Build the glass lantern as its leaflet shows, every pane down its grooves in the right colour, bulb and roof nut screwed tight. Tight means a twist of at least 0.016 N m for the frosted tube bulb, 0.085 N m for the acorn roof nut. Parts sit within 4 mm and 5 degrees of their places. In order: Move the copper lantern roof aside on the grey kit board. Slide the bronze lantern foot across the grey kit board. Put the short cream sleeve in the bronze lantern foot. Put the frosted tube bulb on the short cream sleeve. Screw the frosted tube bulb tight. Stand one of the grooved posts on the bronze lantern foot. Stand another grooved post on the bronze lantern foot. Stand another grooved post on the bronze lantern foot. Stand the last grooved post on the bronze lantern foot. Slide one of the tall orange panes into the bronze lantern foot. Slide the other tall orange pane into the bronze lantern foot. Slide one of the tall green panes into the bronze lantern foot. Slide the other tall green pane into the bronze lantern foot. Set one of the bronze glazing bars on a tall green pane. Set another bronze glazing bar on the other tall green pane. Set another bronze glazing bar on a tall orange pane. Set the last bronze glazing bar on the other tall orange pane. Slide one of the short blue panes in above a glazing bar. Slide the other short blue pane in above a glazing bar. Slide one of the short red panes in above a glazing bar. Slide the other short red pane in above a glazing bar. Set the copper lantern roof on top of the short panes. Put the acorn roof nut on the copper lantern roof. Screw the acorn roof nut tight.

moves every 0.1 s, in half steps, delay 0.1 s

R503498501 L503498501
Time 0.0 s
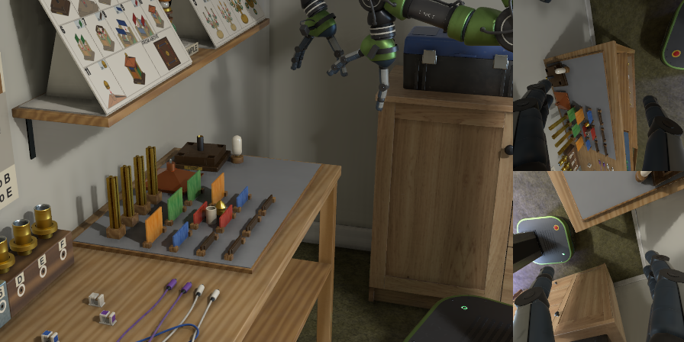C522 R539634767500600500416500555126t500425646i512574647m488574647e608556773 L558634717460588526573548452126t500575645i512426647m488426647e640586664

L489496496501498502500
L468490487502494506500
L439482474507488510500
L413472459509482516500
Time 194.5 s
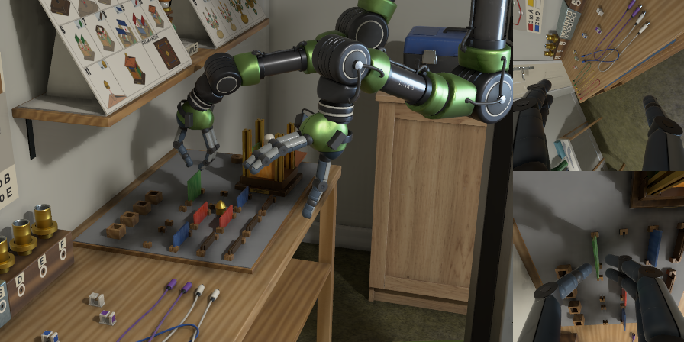C522 R459673687499600501595501469018t500482646i512517647m488517647e558596704 L508631551437571469564570531126t500575645i512426647m488426647e603605605

hold
hold
hold
hold
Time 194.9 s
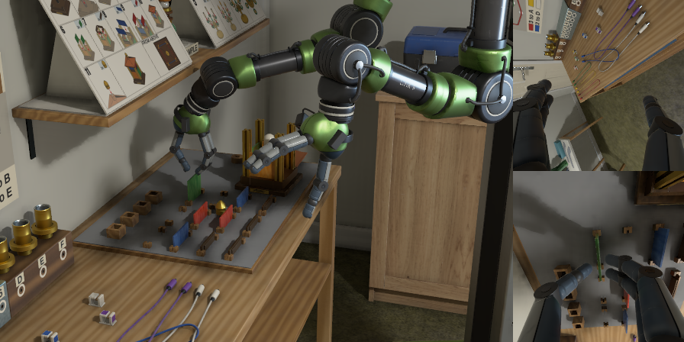C522 R458674687500600500595500470018t500482646i512517647m488517647e555595703 L508631551437571469564571531126t500575645i512426647m488426647e603605605

R501516502
R503530501t500505500i500495500m500495500
R503540501t500506500i500494500
R503538501m500494500
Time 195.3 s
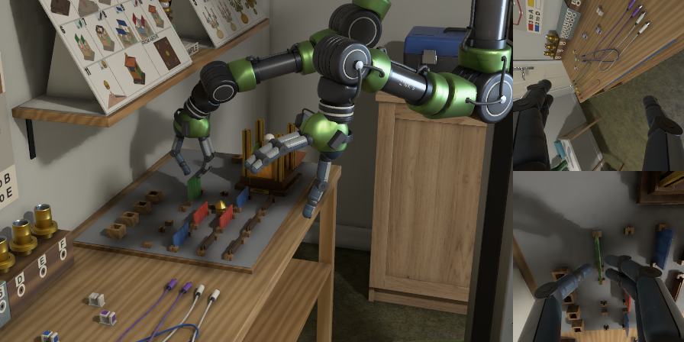C522 R458678687500600501595500470014t500484646i512516647m488515647e555594703 L508631551437571469564571531126t500575645i512426647m488426647e603605605

R503526501t500506500i500494500m500494500
R503512501t500506500i500494500m500494500
Rt500506500i500494500m500494500
Rt500501500i500494500m500497500
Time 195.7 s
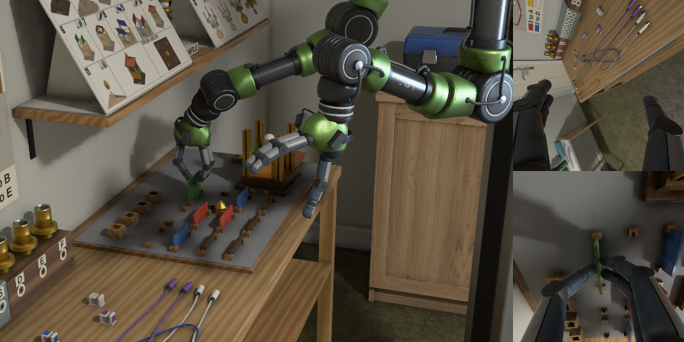C522 R458682687500600501595500470002t500491646i512509647m488509647e552593702 L508631551437571469564571531126t500575645i512426647m488426647e603605605

Rt500504498i500497498m500497498
Rt500508496i500495497m500495497
Rt500511494i500494496m500494496
Rt500510495
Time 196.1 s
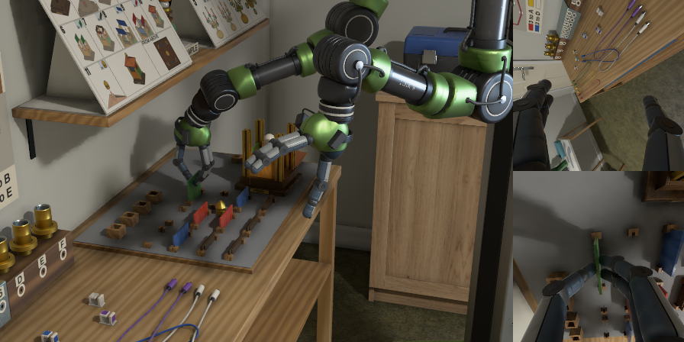C522 R458682687500600500595500470000t500491646i512508647m488508647e552593702 L508631551437571469564571531126t500575645i512426647m488426647e603605605

Ri500493497m500492497
hold
hold
R503480501
R503462503
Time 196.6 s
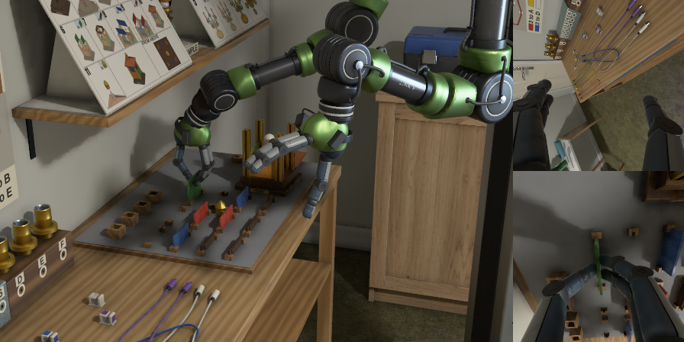C522 R458682687500600500595500470000t500492645i512509647m488509647e552593702 L508631551437571469564571531126t500575645i512426647m488426647e603605605

R513442505499500503500
R530430513502498504500
R552414523503496507500
R569402533504496509500
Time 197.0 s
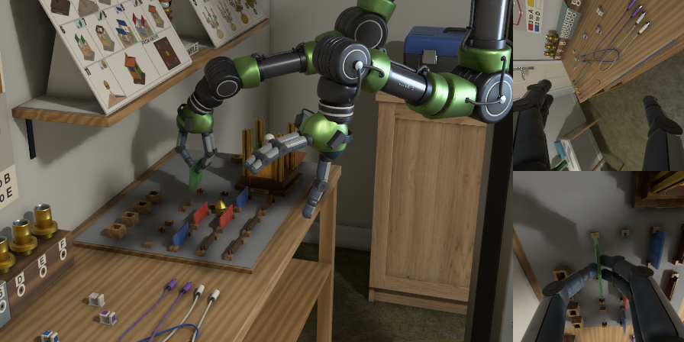C522 R461673688498600501595502470000t500492645i512509647m488508647e558596704 L508631551437571469564570531126t500575645i512426647m488426647e603605605

R583394540502494510500
R587392545501494508500
R590394546502494506500
R590398546502496506500
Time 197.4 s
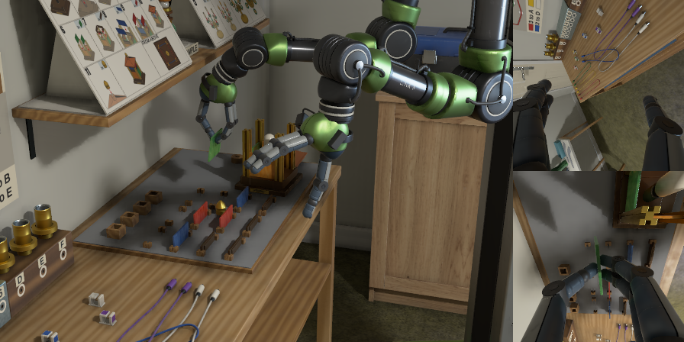C522 R474655694492600502596508473000t500492645i512509647m488508647e577603709 L508631551437571469564571531126t500575645i512426647m488426647e603605605

R590414542500498500500
R593432538497502497500
R604452534490506491500
R617470534486510487500
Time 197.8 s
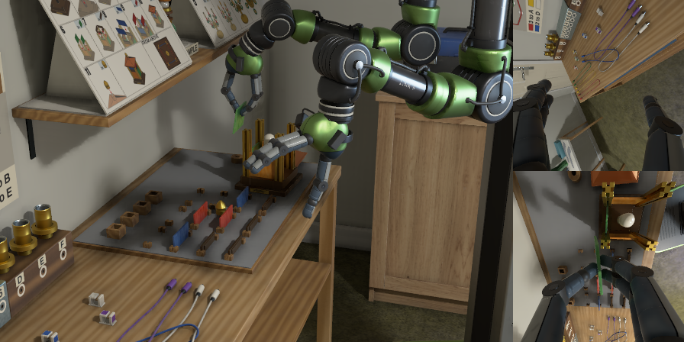C522 R489641701491600501596509474000t500492645i512509647m488508647e591605713 L508631551437571469564571531126t500575645i512426647m488426647e603605605

R620486531484514483500
R612498528484514483500
R588510521487510486500
R561518515492508491500
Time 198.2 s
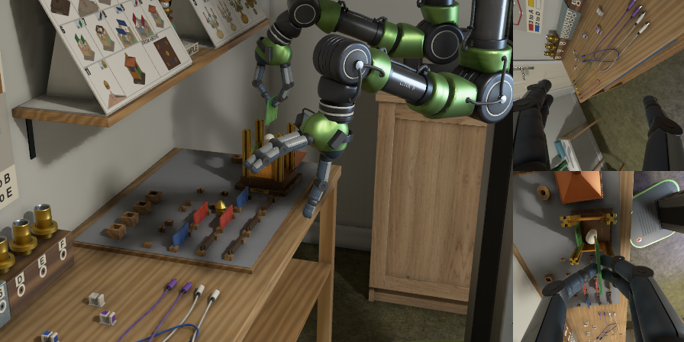C522 R508639706499600492594498467000t500492645i512509647m488508647e606605716 L508631551437571469564571531126t500575645i512426647m488426647e603605605

R534516507
R517508504497502497500
R507502501
R503500501
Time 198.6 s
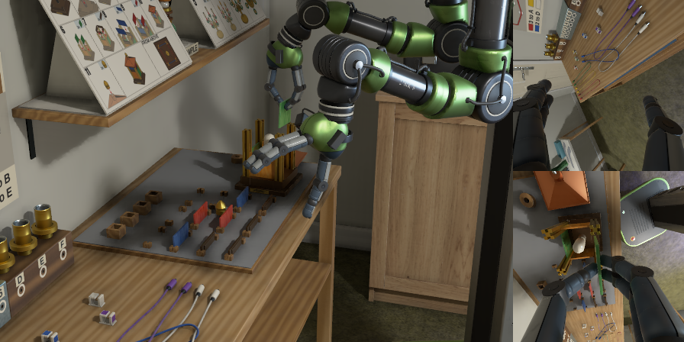C522 R514641707502599489593494464000t500492645i512509647m488508647e613604716 L508631551437571469564571531126t500575645i512426647m488426647e603605605

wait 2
R501504502
R501510502499500498500t500508497i500492497
R501512502
R501510502
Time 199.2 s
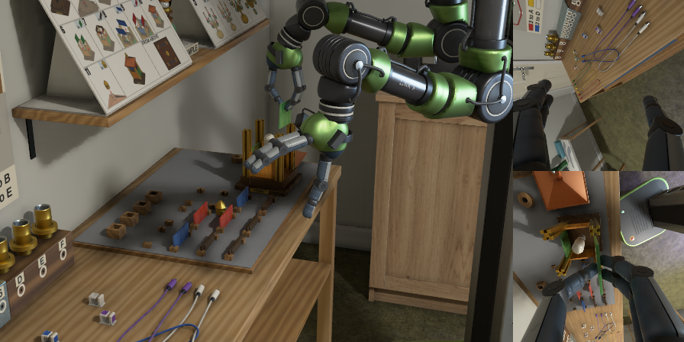C522 R514642707503599489593493464000t500492645i512509647m488508647e613604716 L508631551437571469564571531126t500575645i512426647m488426647e603605605

R503508503
R504508505
R504510505502500499500
R503510501504500498500
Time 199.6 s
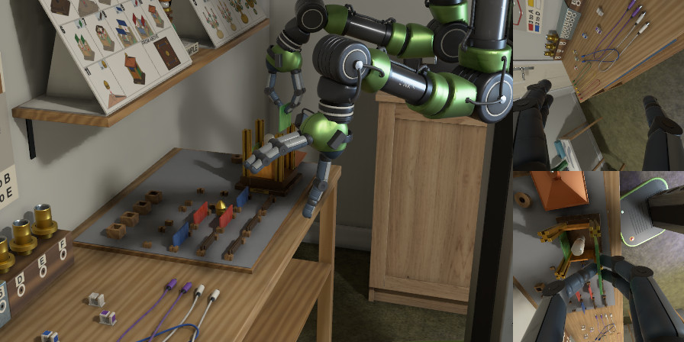C522 R514644707504599488593493464000t500492645i512508647m488508647e613604716 L508631551437571469564571531126t500575645i512426647m488426647e603605605

R500510496509500496500
R498510490515500495500
R498508490514500496500
R499504494
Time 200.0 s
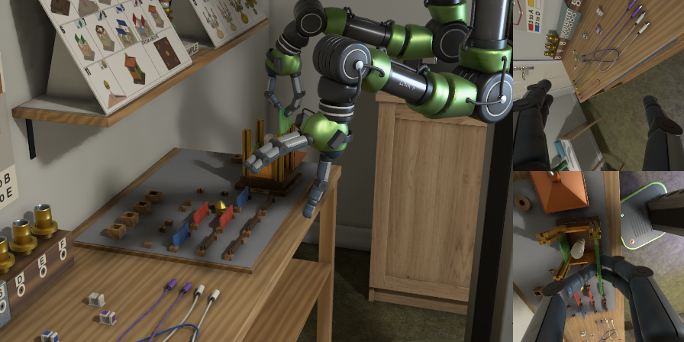C522 R514646707505600493593492464000t500492645i512508647m488508647e611604717 L508631551437571469564571531126t500575645i512426647m488426647e603605605

R502500499504500498500
R503498501
hold
hold
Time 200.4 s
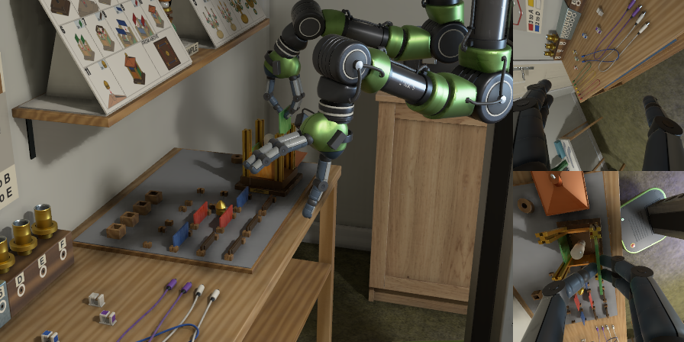C522 R513647706507600497593493464000t500492645i512508647m488508647e610605717 L508631551437571469564571531126t500575645i512426647m488426647e603605605

R503504501501500502500
R503512501502500506500
R504524500504498514500
R506534499507500521500
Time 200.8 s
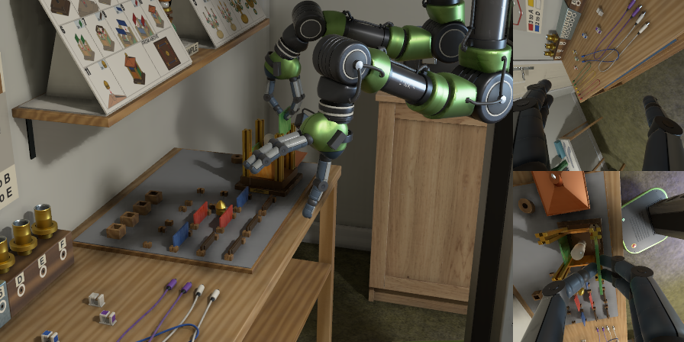C522 R513648706505600498593494464000t500492645i512508647m488508647e611604717 L508631551437571469564571531126t500575645i512426647m488426647e603605605

R508548499510500528500
R506556499512500534500
R506564499515500539500
R506568499516500541500
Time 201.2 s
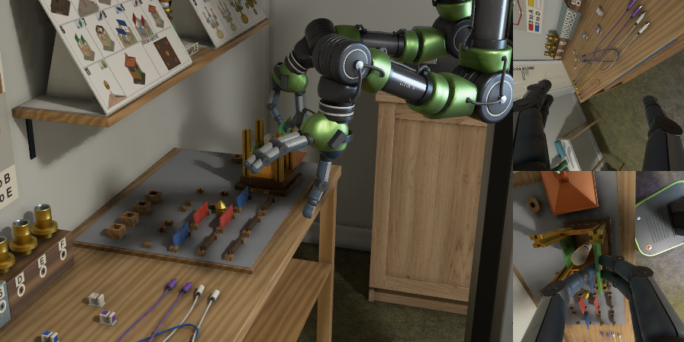C522 R514656706489599504593512464000t500491646i512508647m488508647e618603720 L508631551437571469564571531126t500575645i512426647m488426647e603605605

R508570499516500541500
R508568499515498539500
R507560497509498531500
R504550498507498521500
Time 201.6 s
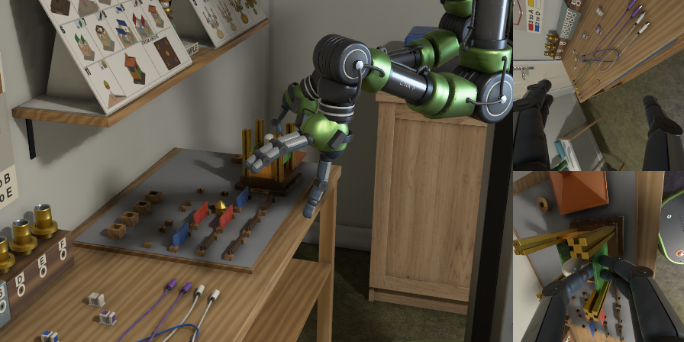C522 R514668706467594513587535466000t500491646i512508647m488508646e625601726 L508631551437571469564571531126t500575645i512426647m488426647e603605605

R502536499503498512500
R500526500t500508497i500495498m500495498
R500514500t500503499i500498500m500498500
R500508500t500499500i500501500m500501500
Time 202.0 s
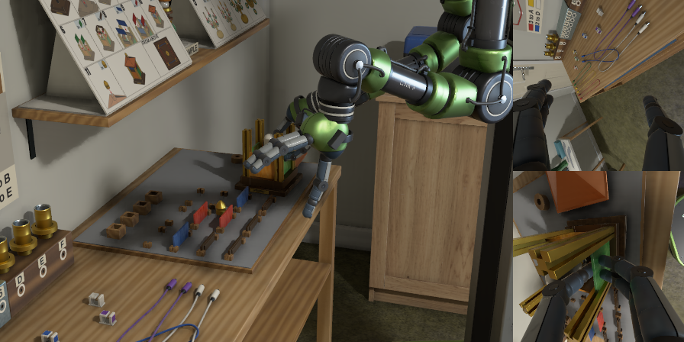C522 R515674706461591514585542468001t500490647i512508646m488508646e624600728 L508631551437571469564571531126t500575645i512426647m488426647e603605605

Rt500498499i500502500m500502500
Rt500497499i500504500m500504500
Rt500497499i500505500m500505500
Rt500495499i500507500m500507500
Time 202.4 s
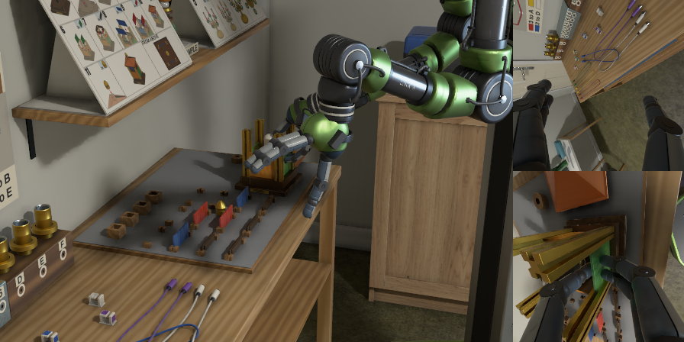C522 R515674706461591514585542468006t500487646i512511647m488510646e624601728 L508631551437571469564571531126t500575645i512426647m488426647e603605605

Rt500497500i500504500m500504500
Rt500498500
hold
hold
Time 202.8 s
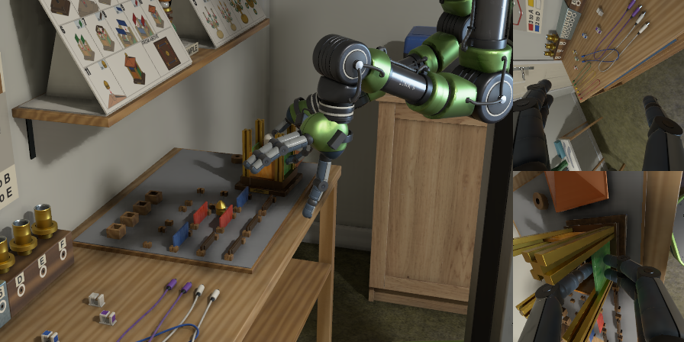C522 R514675706461591514585542468014t500484646i512515647m488515646e624601728 L508631551437571469564571531126t500575645i512426647m488426647e603605605

hold
R501480502
R502460499
R502440499497500493500
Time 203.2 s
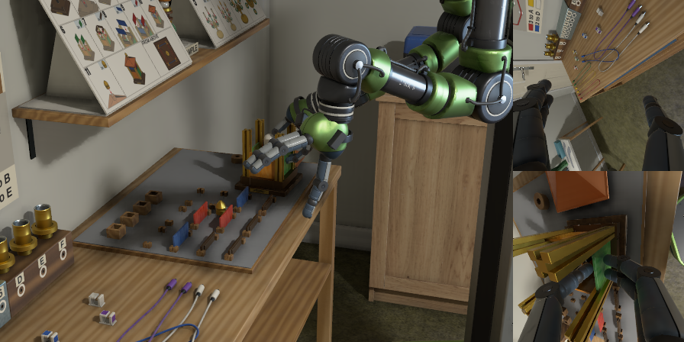C522 R514673706461591514585542468014t500484646i512515647m488515646e624601728 L508631551437571469564571531126t500575645i512426647m488426647e603605605

R504428498492500482500
R504418500490502472500
R506412498487500464500t500496500i500504500m500504500
R503418492488498466500
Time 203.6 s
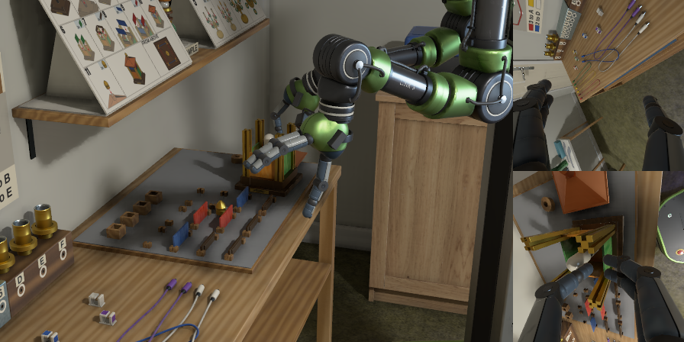C522 R515661706471595511588531465014t500483646i512515647m488515646e626600727 L508631551437571469564571531126t500575645i512426647m488426647e603605605

R501434482489496470500m500504500
R490458461492496477500
R479482435495496485500
R467510409495496489500
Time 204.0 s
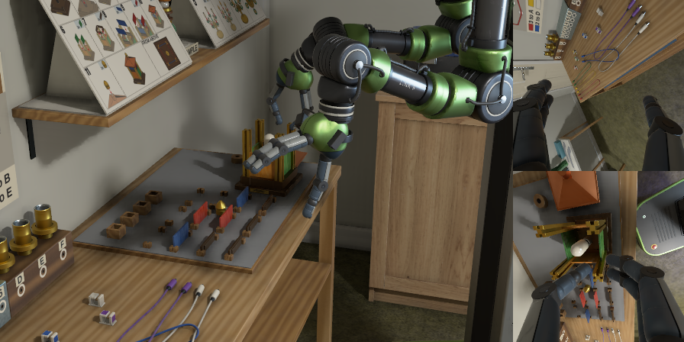C522 R514651702486599505593514465022t500480646i512519647m488519647e621602723 L508631551437571469564571531126t500575645i512426647m488426647e603605605

R461532388495496489500
R457550379495496489500
R455562376495496489500
R456570377495498489500
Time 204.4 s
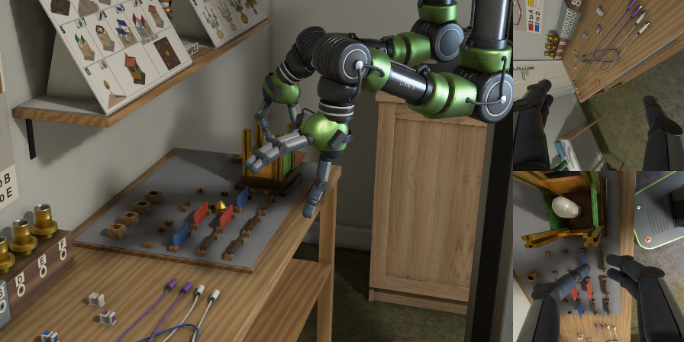C522 R508657683493600502594508467022t500480646i512519647m488519647e606605719 L508631551437571469564571531126t500575645i512426647m488426647e603605605

R456574377495498489500
R457576379495498489500
R457576381495498489500
R461574390496498491500
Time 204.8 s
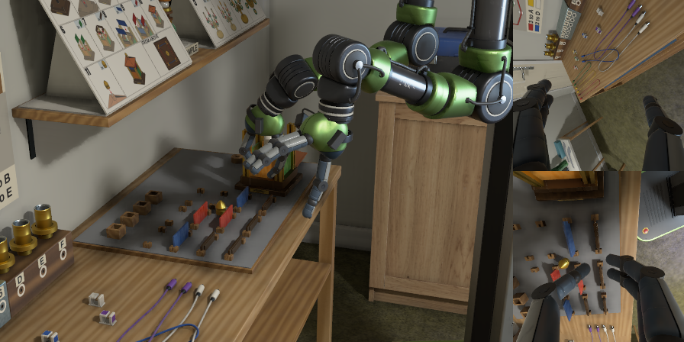C522 R500670663500600500595500469022t500480646i512519647m488519647e589605709 L508631551437571469564571531126t500575645i512426647m488426647e603605605

R468572405497498493500
R477562432498498494500
R487550455
R493530479497500499500
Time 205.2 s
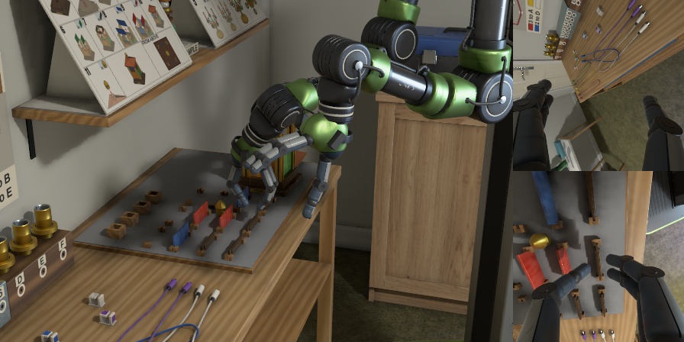C522 R494682647505600499595495470022t500480646i512519647m488519647e574601696 L508631551437571469564570531126t500575645i512426647m488426647e603605605

R499514492
hold
hold
hold
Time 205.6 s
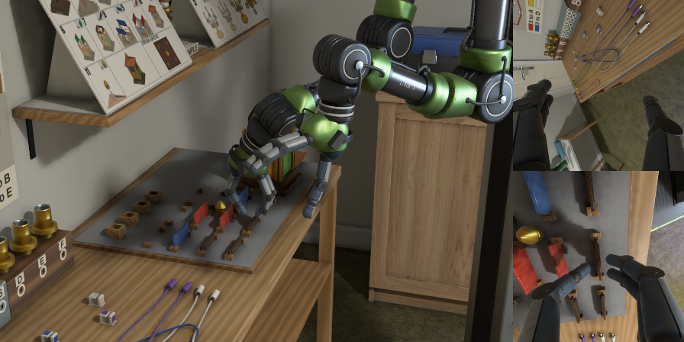C522 R494685645505600499595495469022t500480646i512519647m488519647e571599693 L508631551437571469564571531126t500575645i512426647m488426647e603605605

R501514502
R501530502t500505500i500496500m500496500
R501540502t500506500i500495500m500495500
R503538501
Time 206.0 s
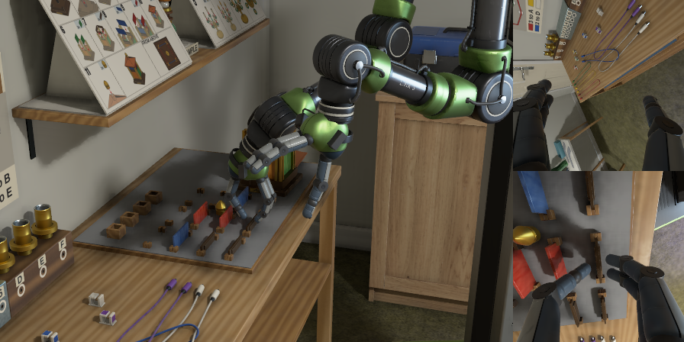C522 R493688645505600498595495469019t500481646i512518647m488518647e570599692 L508631551437571469564571531126t500575645i512426647m488426647e603605605

R503526501500500500500t500506500i500495500m500495500
R503512501t500506500i500495500m500495500
Rt500506500i500495500m500495500
Rt500506500i500499500m500499500
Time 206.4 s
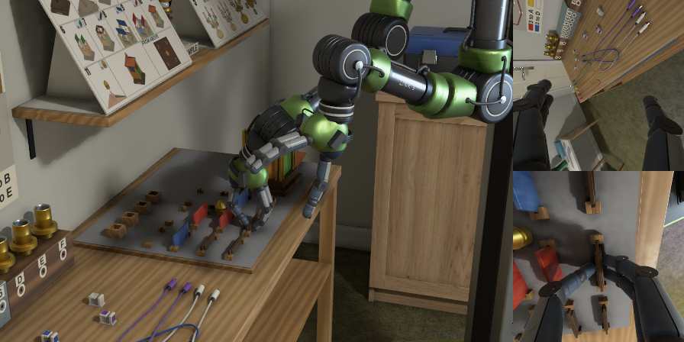C522 R493692645505600498595495469008t500488646i512513647m488513647e568597690 L508631551437571469564571531126t500575645i512426647m488426647e603605605

Rt500507499
Rt500504498i500496499m500496499
Rt500507496i500493497m500493497
Rt500508495i500490496m500490496
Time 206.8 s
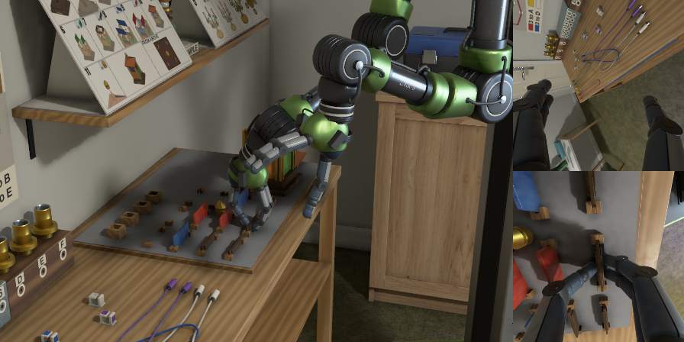C522 R493692645505600498595495469006t500490646i512513647m488513647e567597690 L508631551437571469564571531126t500575645i512426647m488426647e603605605

Ri500491497m500491497
Ri500492497m500492497
Rm500493498
hold
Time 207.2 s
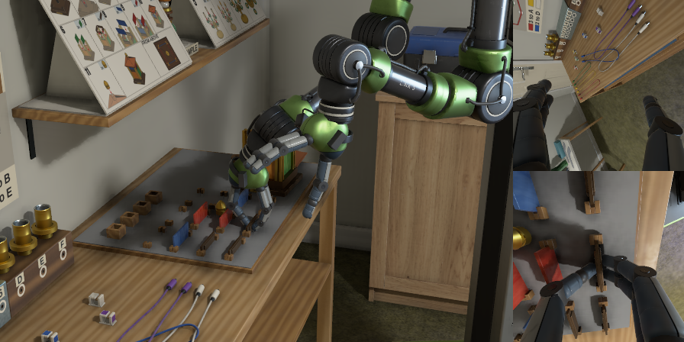C522 R493692645505600498595495470004t500490645i512511647m488511646e568597690 L508631551437571469564571531126t500575645i512426647m488426647e603605605

R502490504
R502474504
R502454510
R501440523
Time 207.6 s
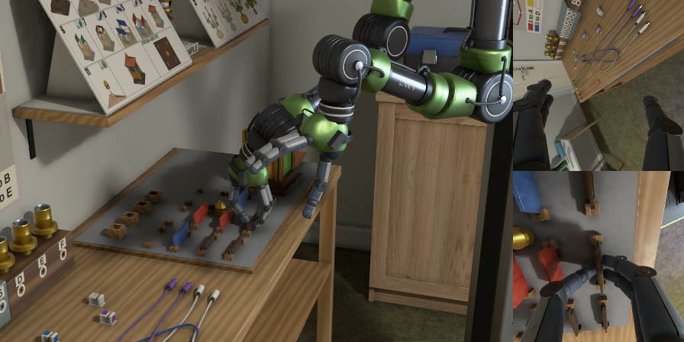C522 R494690645505600499595495469004t500490645i512511647m488511647e568598691 L508631551437571469564570531126t500575645i512426647m488426647e603605605

R501430548498500501500
R501424578496502502500
R502422601496502502500
R502420617496502502500
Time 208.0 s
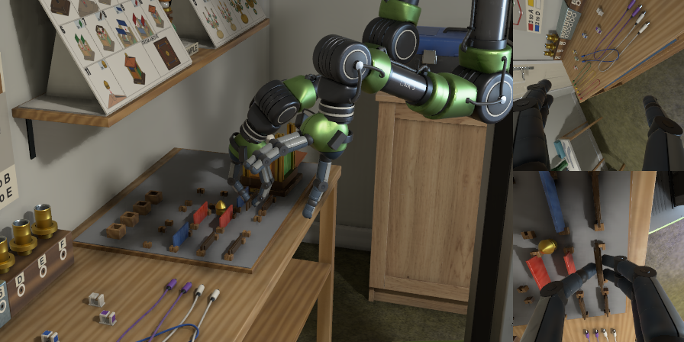C522 R493678654504600497595495469004t500490645i512511647m488512647e575601698 L508631551437571469564571531126t500575645i512426647m488426647e603605605

R500420622496502500500
R502420626496502500500
R502422626494502502500
R503424627494502502500
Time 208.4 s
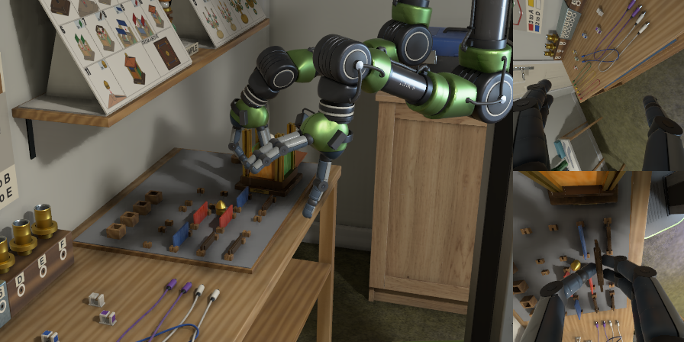C522 R493665674504600494595494468004t500490645i512511647m488512647e585604708 L508631551437571469564571531126t500575645i512426647m488426647e603605605

R501428628496502502500
R502432630496504502500
R503444627
R501462619497504499500
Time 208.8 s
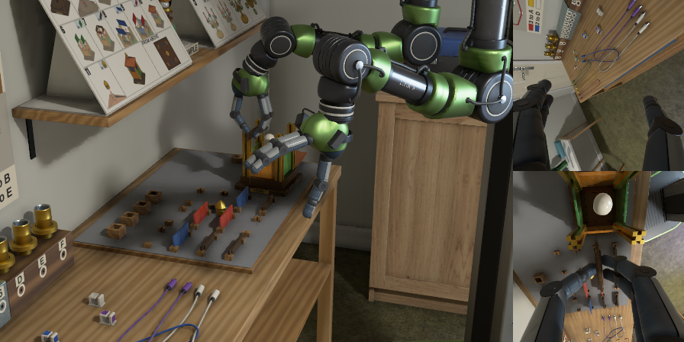C522 R493653696503600491594494466004t500490645i512511647m488512647e592605713 L508631551437571469564571531126t500575645i512426647m488426647e603605605

R501482602497504499500
R500500576
R502508549
hold
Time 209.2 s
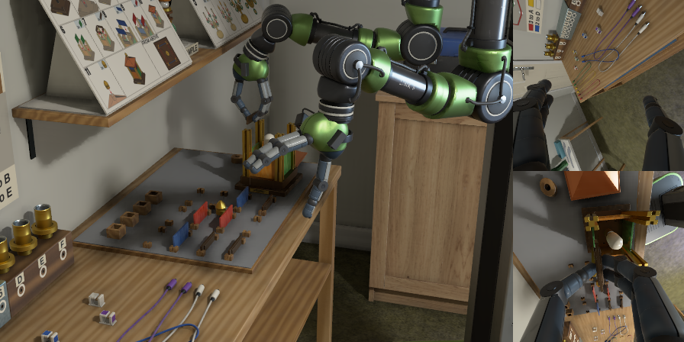C522 R493650712503599489593493465004t500490645i512511647m488512647e594605714 L508631551437571469564571531126t500575645i512426647m488426647e603605605

hold
hold
hold
R501504502499502498500
R501508502t500508497m500492496
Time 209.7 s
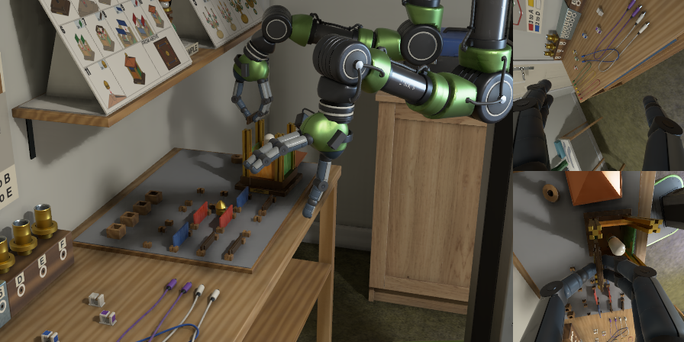C522 R494651714503599489593494465004t500490645i512511647m488512647e594605715 L508631551437571469564571531126t500575645i512426647m488426647e603605605

R501510502
R503508501
R503508503
R504506505
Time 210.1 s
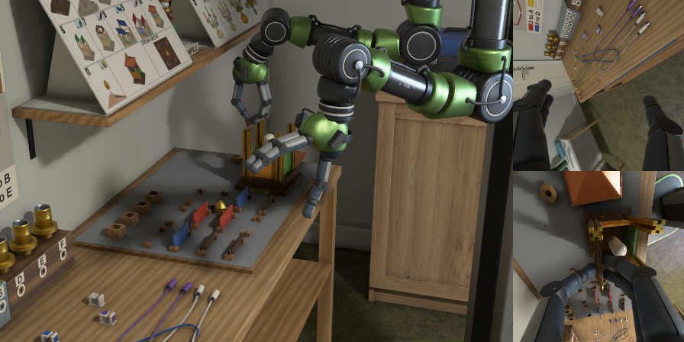C522 R493653714504599489593493464004t500490645i512511647m488511646e594605715 L508631551437571469564571531126t500575645i512426647m488426647e603605605

R504508505
R503510501502500499500
R501512497509500496500
R498510494515500494500
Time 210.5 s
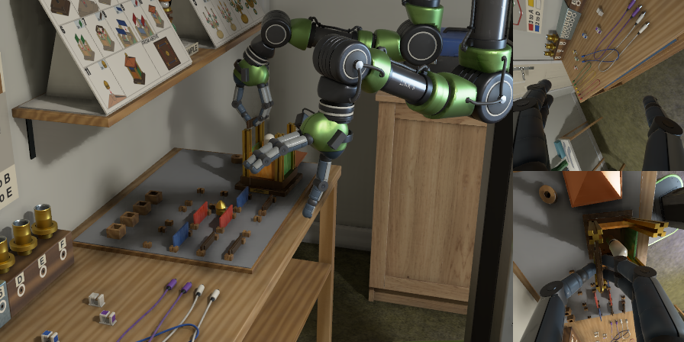C522 R494655715504599489593492464004t500490645i512511647m488511646e594605715 L508631551437571469564571531126t500575645i512426647m488426647e603605605

R498506496515500494500
R499502498
R502500499
hold
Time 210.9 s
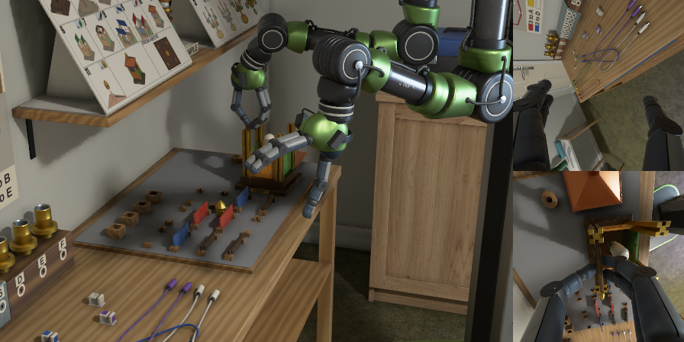C522 R493656714507600497593492463004t500490645i512511647m488511646e592605714 L508631551437571469564571531126t500575645i512426647m488426647e603605605

hold
hold
R501506502498500494500
R499516503494500485500
R496530502489500474500
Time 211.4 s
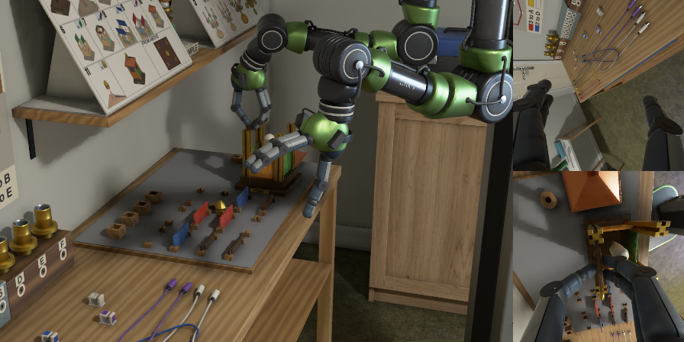C522 R493657714509600496593490463004t500490645i512511647m488511646e592605714 L508631551437571469564571531126t500575645i512426647m488426647e603605605

R494540502484500463500
R494548502483500455500
R495548504483500455500
R499540503486500467500
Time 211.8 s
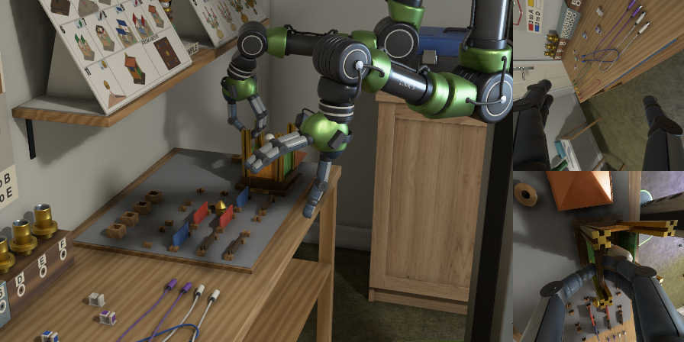C522 R493664714530595488588468465004t500490645i512511647m488512646e580604715 L508631551437571469564571531126t500575645i512426647m488426647e603605605

R501528502492500482500t500506498i500494497m500494498
R503516501t500502500i500497499m500498499
R504508498t500499501i500500499m500500499
R502504499t500497500i500501499m500501499
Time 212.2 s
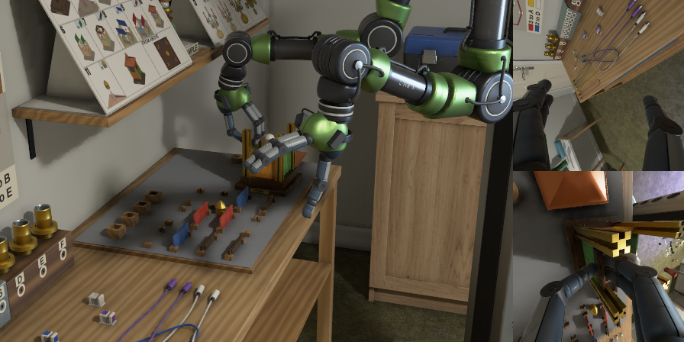C522 R493668714540590483584456467006t500490645i512513647m488513647e571602715 L508631551437571469564571531126t500575645i512426647m488426647e603605605

Rt500496500i500502500m500502500
Rt500495500i500504500m500504500
Rt500493500i500504500m500505500
Rt500495500i500503500m500503500
